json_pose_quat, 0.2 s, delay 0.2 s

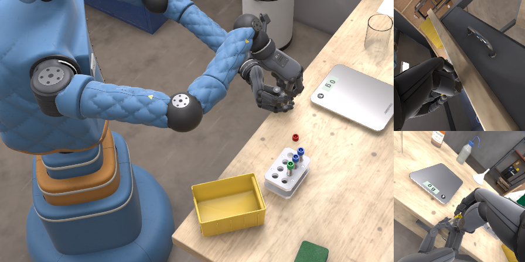R 659 -227 78, 3 0 -100, 77 -64 2, 6, tips 17 35 122, 24 56 124, 6 58 123, -14 43 56. L 669 -223 17, 85 -53 -1, 53 85 -1, 0, tips 25 -48 120, 25 -60 123, 6 -31 89, -14 -62 122. Camera 314 -1375 1409, 5 62 -78, 98 -17 -7
{"right": {"position": [0.659, -0.227, 0.078], "rotation": [0.007, 0.906, 0.424, 0.011], "gripper": 0.006, "thumb": [0.017, 0.035, 0.122], "index": [0.024, 0.056, 0.124], "middle": [0.006, 0.058, 0.123], "ring": [-0.014, 0.043, 0.056]}, "left": {"position": [0.669, -0.223, 0.017], "rotation": [0.675, 0.192, 0.685, -0.194], "gripper": 0.000, "thumb": [0.025, -0.048, 0.120], "index": [0.025, -0.060, 0.123], "middle": [0.006, -0.031, 0.089], "ring": [-0.014, -0.062, 0.122]}}

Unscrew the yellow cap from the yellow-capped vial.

{"right": {"position": [0.657, -0.228, 0.059], "rotation": [0.004, 0.906, 0.423, 0.001], "gripper": 0.000, "thumb": [0.020, 0.063, 0.110], "index": [0.023, 0.044, 0.119], "middle": [0.006, 0.043, 0.116], "ring": [-0.013, 0.043, 0.056]}, "left": {"position": [0.669, -0.223, 0.023], "rotation": [0.678, 0.194, 0.682, -0.195], "thumb": [0.025, -0.056, 0.117], "index": [0.024, -0.049, 0.118], "middle": [0.006, -0.037, 0.096], "ring": [-0.013, -0.054, 0.119]}}
